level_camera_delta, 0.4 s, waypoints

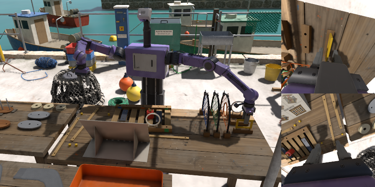R -429 688 1496, 0 100 0, -95 0 32, 50. L 719 930 1330, 1 100 0, -13 0 -99, 34. Base. Camera 1033, -1 46 89, 100 2 0

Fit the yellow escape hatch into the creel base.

R500500500 L500500500500501501466 B500500500
